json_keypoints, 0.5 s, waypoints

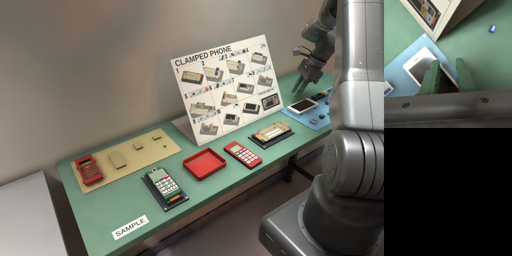R 522 -400 63, 20 31 -93, 83 -55 0, 23. Base. Camera -87 442 594, 70 -41 -58, -53 -85 -4
{"arm": {"points": [497.7, -437.7, 174.8, 504.0, -388.6, 63.3, 539.8, -412.3, 63.2]}, "base": [0.0, 0.0, 0.000]}

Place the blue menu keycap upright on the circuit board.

{"arm": {"points": [591.6, -440.6, 161.0, 603.6, -387.6, 51.9, 638.3, -412.8, 51.9]}, "base": [0.1, -0.2, 0.000]}
